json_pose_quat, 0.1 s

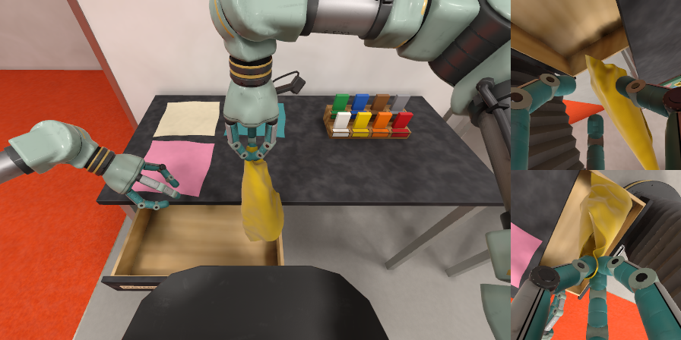R 417 9 1115, 0 0 -100, -100 0 0, 0, tips 0 -8 148, 6 5 149, -5 6 149. L 428 217 955, -1 -70 -71, 100 -1 0, 45, tips 0 31 146, 26 -15 147, -26 -15 146. Base. Head 0 49. Camera 104 3 1418, 66 0 -75, 0 -100 0
{"right": {"position": [0.417, 0.009, 1.115], "rotation": [0.000, -0.706, 0.708, 0.000], "gripper": 0.000, "thumb": [0.000, -0.008, 0.148], "index": [0.006, 0.005, 0.149], "middle": [-0.005, 0.006, 0.149]}, "left": {"position": [0.428, 0.217, 0.955], "rotation": [0.266, 0.658, 0.651, -0.269], "gripper": 0.045, "thumb": [0.000, 0.031, 0.146], "index": [0.026, -0.015, 0.147], "middle": [-0.026, -0.015, 0.146]}, "base": [0.000, 0.000, 0.000], "head": [0.001, 0.849]}

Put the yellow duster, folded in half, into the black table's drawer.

{"right": {"rotation": [0.001, -0.706, 0.708, 0.000], "gripper": 0.042, "thumb": [0.000, 0.021, 0.128], "index": [-0.028, -0.016, 0.117], "middle": [0.030, -0.017, 0.116]}, "left": {"position": [0.428, 0.200, 0.924], "rotation": [0.328, 0.628, 0.624, -0.330], "thumb": [0.000, 0.030, 0.146], "index": [0.027, -0.015, 0.146], "middle": [-0.027, -0.015, 0.146]}}
